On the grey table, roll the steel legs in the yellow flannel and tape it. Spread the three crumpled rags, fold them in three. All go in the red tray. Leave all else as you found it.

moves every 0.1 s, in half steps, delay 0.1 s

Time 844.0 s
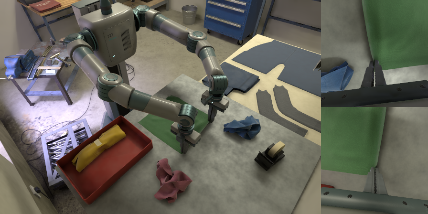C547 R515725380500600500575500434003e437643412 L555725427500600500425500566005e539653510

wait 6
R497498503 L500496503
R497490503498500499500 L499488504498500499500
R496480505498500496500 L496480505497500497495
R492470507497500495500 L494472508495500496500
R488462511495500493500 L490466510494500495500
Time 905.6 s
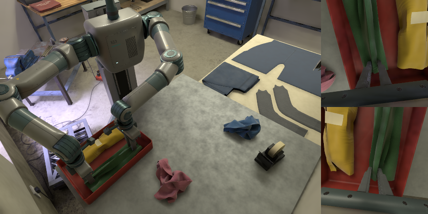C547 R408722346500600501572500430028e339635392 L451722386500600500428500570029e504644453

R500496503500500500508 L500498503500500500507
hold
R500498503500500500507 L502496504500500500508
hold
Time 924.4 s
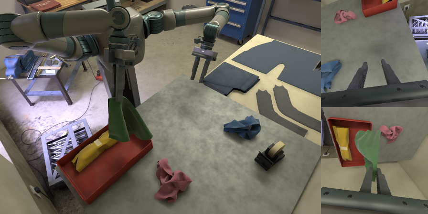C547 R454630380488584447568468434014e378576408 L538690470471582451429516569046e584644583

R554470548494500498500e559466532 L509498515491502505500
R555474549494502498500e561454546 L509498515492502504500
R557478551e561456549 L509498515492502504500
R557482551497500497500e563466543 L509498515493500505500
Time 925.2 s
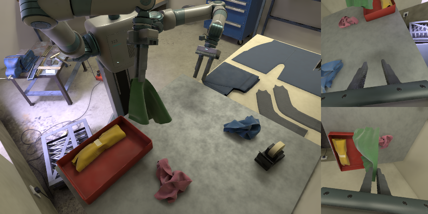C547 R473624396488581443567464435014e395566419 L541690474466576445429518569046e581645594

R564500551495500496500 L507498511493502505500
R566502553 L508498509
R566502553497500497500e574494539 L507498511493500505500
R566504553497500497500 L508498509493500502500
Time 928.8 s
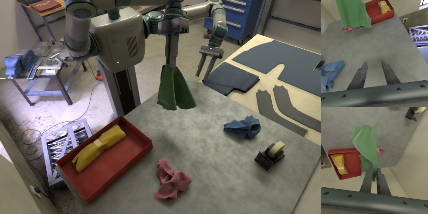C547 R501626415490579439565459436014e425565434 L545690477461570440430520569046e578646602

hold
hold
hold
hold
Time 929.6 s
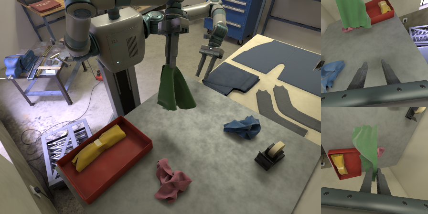C547 R501626415490579439565459436014e425565434 L545690477461570440430520569046e578646602

hold
hold
hold
hold
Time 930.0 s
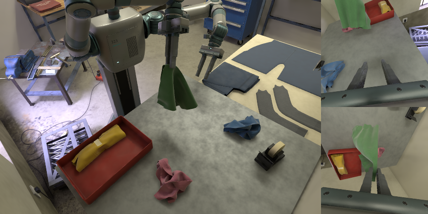C547 R501626415490579439565459436014e425565434 L545690477461570440430520569046e578646602

hold
hold
hold
hold
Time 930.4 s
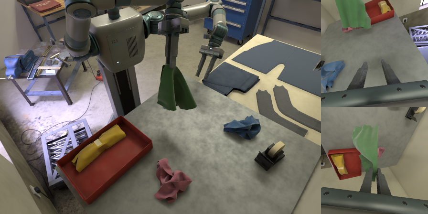C547 R501626415490579439565459436014e425565434 L545690477461570440430520569046e578646602

hold
hold
hold
hold
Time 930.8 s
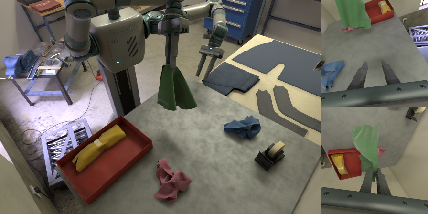C547 R501626415490579439565459436014e425565434 L545690477461570440430520569046e578646602

hold
hold
R500498497 L497496495497498503500
R504496495 L498494490495498506497
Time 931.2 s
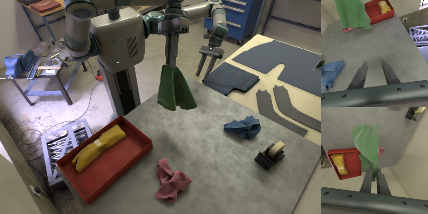C547 R501626415490579439565459436014e425565434 L545690477461569440430520569046e578646602

R510494490501502496500 L497492482491496511500
R513492487 L499490476487494516500
R515492484502502494500 L497490472488492518500
R515490484 L497488472487492520500
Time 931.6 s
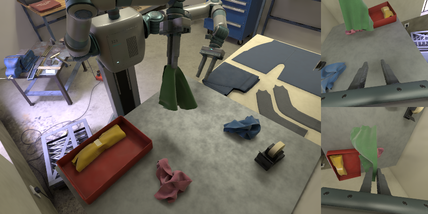C547 R503625414491579440564458436014e426565434 L545689474458564436427518566043e578646602

R517490485502500494500 L497488472487492520500
R517490485502502494500 L497488472485494519500
R517490485502502494500 L498488470485494519500
R518490484502502494500 L498488470486492517497
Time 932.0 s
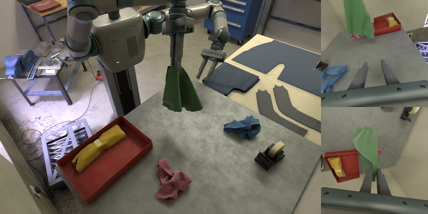C547 R506624411493580441562457435014e427567433 L545687469453553429423514562043e578647602

R518490484 L500488472486492517500
R518490484502500494500 L500488472488492518500
R517490485502500494500 L500488472487492520500
R517490485501502493500 L500488472487492520500
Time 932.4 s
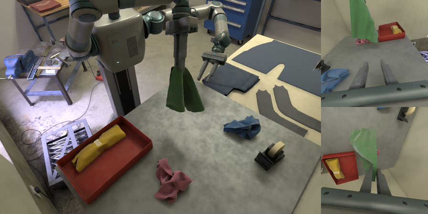C547 R510623408495581442561457433014e429568433 L545686464451543424419510557040e578649601

R518490484 L500488472485492519500
R520490485501502496500 L500486472485492519500
R520490485502502494500 L500486472485494519500
R517490485 L498488473486494517500
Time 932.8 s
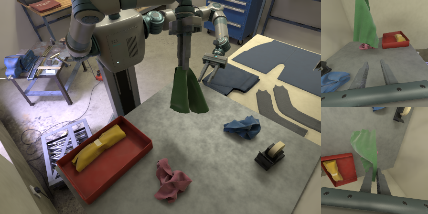C547 R513621405496582443559455432014e431569433 L545684459451531419415505553040e579651599

R513492487502500494500 L499488476489494514500
R509494489 L497490482491494511500
R504494495 L499492489494496508500
hold
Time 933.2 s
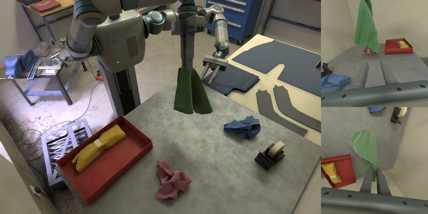C547 R516620403498583444557455432014e432571432 L546683455451521415413500550040e580654596

hold
hold
hold
hold
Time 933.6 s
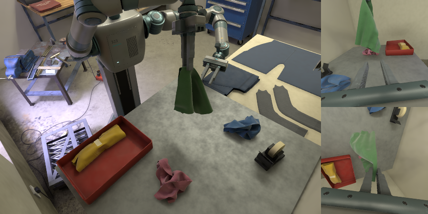C547 R516620403498583444557455432014e432571432 L546683455451520415413500550040e580655596

hold
L494498501
L494496501
hold
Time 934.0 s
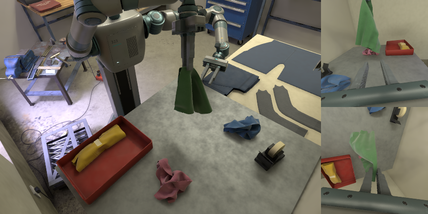C547 R516620403498583444557455432014e432571432 L546683455451520415413500550040e580655596

hold
hold
hold
hold
hold
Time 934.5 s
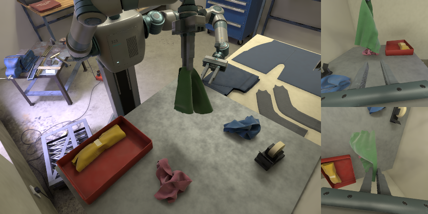C547 R516620403498583444557455432014e432571432 L545682455451520415413500550040e580655596

hold
hold
hold
hold
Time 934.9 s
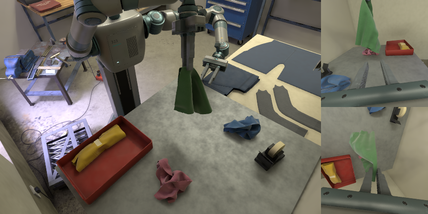C547 R516620403498583444557455432014e432571432 L545682455451520415413500550040e580655596

hold
hold
hold
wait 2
R497498500500496500500
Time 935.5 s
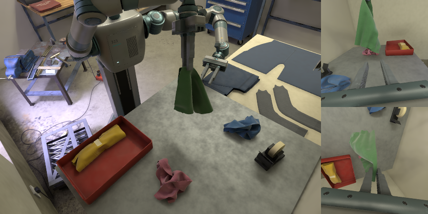C547 R516620403498583444557455432014e432571432 L545682455451520415413500550040e580655596

R497498500500488500500
R497498497500480500500
R497498497501472498500e471496479
R497498497501466498500
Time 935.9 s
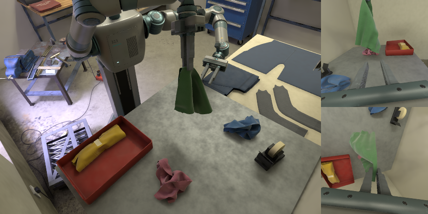C547 R516620403502583444562455436014e429570430 L546682455451520415413500550040e580655596

R498498499501464498500
R497498500500464500500
R498498499500466500500
R498498499500466500500
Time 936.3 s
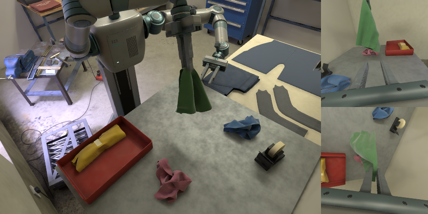C547 R517620402512583445572455448014e424570427 L545682455451520415413500550040e580655596

R498498499500464500500
R497498500500464500500
R497498500501464498500
R497498500501466498500
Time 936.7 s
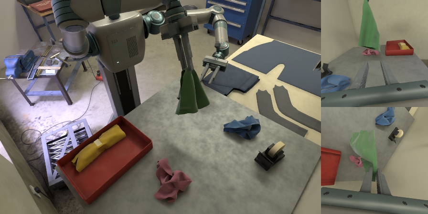C547 R517620402524583449582455466014e416572420 L545682455451520415413500550040e580655596

R497498500500464500500
R497498500500464500500
R496498502500464500500
R496498502501466498500
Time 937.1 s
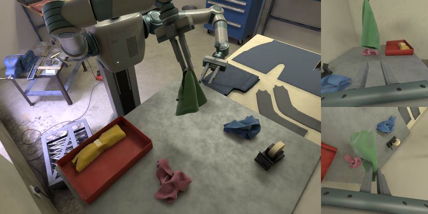C547 R517620402533583455587455481014e411574416 L545682455451520415413500550040e580655596

R496498502500466500500
R496498502500466500500
R496498502500464500500
R496498502501464498500e476524473
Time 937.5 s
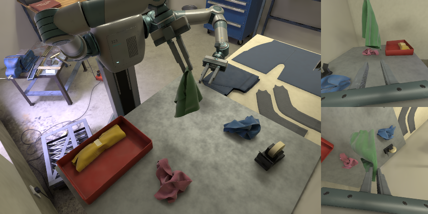C547 R517620402541583462589455499014e406577411 L545682455451520415413500550040e580655596

R496498502500464500500
R496498502500464500500
R495498503500464500500
R495498503500466500500
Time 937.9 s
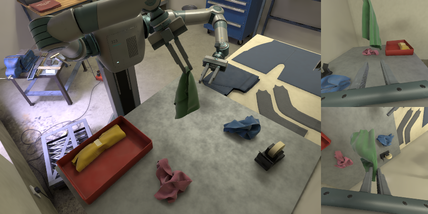C547 R517620403549583473587455520013e401582405 L545682455451520415413500550040e580655596

R494498501501466498500
R495498503501468498500
R493500502500472500500
R493498502500478500500
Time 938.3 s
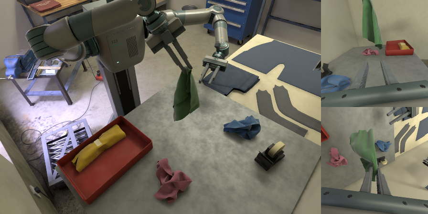C547 R517620403553583482582455534013e399586402 L545682455451520415413500550040e580655596

R496498502500482500500
hold
hold
hold
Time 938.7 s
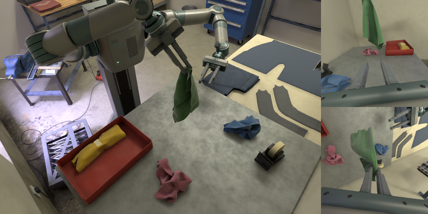C547 R516620403555583488578455544013e398589400 L545682455451520415413500550040e580655596

hold
hold
hold
hold
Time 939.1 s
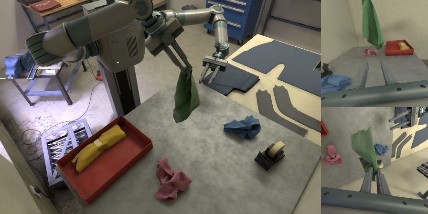C547 R516620403555583489577455544013e398589400 L545682455451520415413500550040e580655596

hold
hold
hold
hold
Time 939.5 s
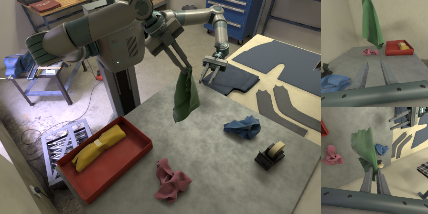C547 R516620403555583489577455544013e398589400 L545682455451520415413500550040e580655596

hold
hold
hold
hold
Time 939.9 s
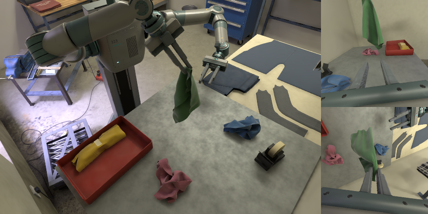C547 R516620403555583489577455544013e398589400 L545682455451520415413500550040e580655596

hold
hold
hold
hold
hold
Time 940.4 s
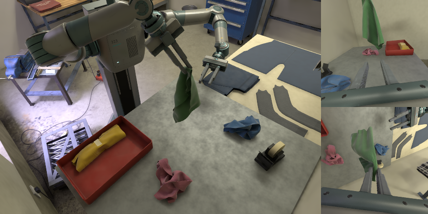C547 R516620403555583489577455544013e398589400 L545682455451520415413500550040e580655596

hold
hold
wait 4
L489494494
L482488488501502498503
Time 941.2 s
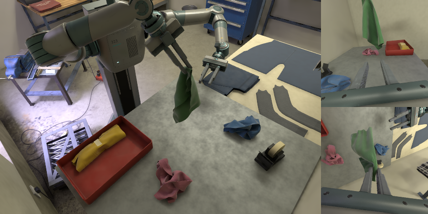C547 R516620403555583489577455544013e398589400 L545682455451520415413500550040e580655596

L471478479504502498500e513486472
L464472471505502497500
L459468467
L455468467505502497505
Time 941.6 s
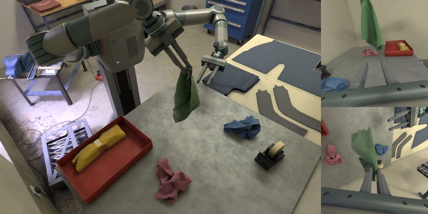C547 R516620403555583489577455544013e398589400 L542680452451522416414500551043e581653593

L455468467505502497500
R496498502 L455468467505502497503
L456468465505502497500
L456468465505502497503
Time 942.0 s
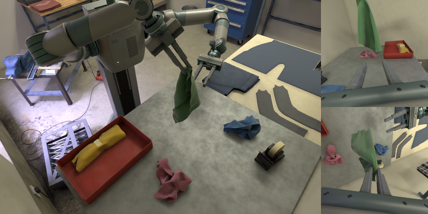C547 R516620403555583489577455544013e398589400 L534674446450526417414500552051e584648584

L456466465
L455468467505502497500
L455468467
L456472465505502497503
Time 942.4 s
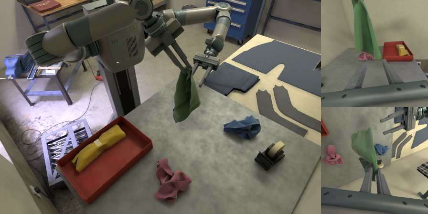C547 R516620403555583489577455544013e398589400 L527669440450529419415500553054e586640575

L457480461
L460490457
L462502454501500498500
L465510454
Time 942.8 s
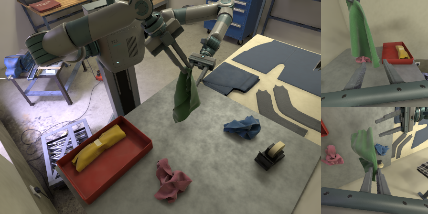C547 R516620403555583489577455544013e398589400 L521667433449531420415500553057e586631564

L467514455
L471514459
L475512467
L482508478
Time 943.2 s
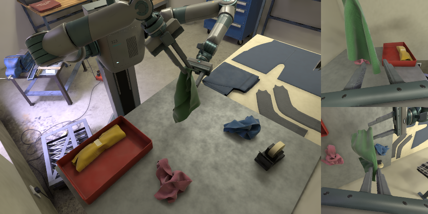C547 R516620403555583489577455544013e398589400 L516669426449531420415500553057e585622552

L487502487
L494500495
hold
L497498500
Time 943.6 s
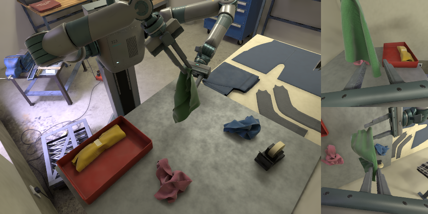C547 R516620403555583489577455544013e398589400 L514670424449531420415500553057e584620549

hold
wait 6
L494498501500500500495
L493498502
L492498504500500500495
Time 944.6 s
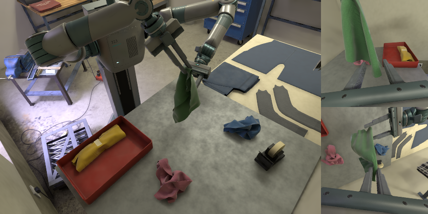C547 R516620403555583489577455544013e398589400 L514670423449531420415500553053e584620549

L492498504
L490498502500500500495
hold
L493500502500500500495
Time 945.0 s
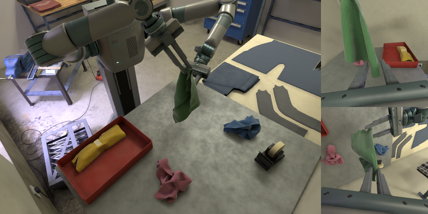C547 R516620403555583489577455544013e398589400 L514670424449531420415500553043e584618549

hold
L496498502500500500495
hold
L494498501500500500495
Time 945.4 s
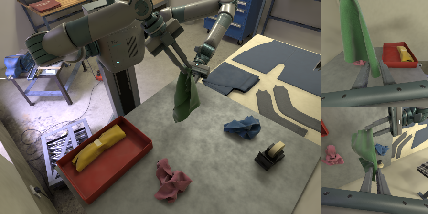C547 R516620403555583489577455544013e398589400 L513670424449531420415500553033e584618549

hold
L494498501500500500495
hold
L497498500500500500497
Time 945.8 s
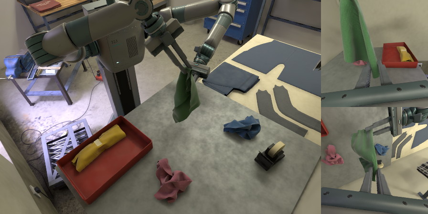C547 R516620403555583489577455544013e398589400 L513670424449531420415500553023e584618549

hold
hold
hold
hold
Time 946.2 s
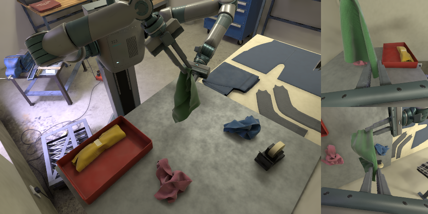C547 R516620403555583489577455544013e398589400 L514670424449531420415499553020e584619549

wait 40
L496498502501500498495
hold
L494498501498500499495
L494498501
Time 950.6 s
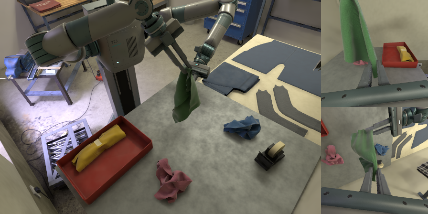C547 R516620403555583489577455544013e398589400 L514670424449531420415499553014e584618549

L496498502500500500496
L496498502
L496498502500500500496
hold
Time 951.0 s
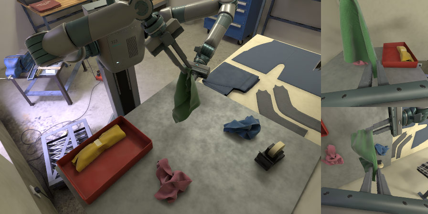C547 R516620403555583489577455544013e398589400 L513670424449531420415499553013e584618549

L494498501498500499504
hold
hold
hold
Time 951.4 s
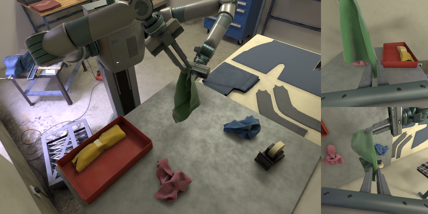C547 R516620403555583489577455544013e398589400 L513670424449531419415500553013e583618548

hold
hold
R496500499500502500500 L500496503504502498500
R494502498502506501500 L505494504507502495500
R494506495503512503500 L513490506512504492500
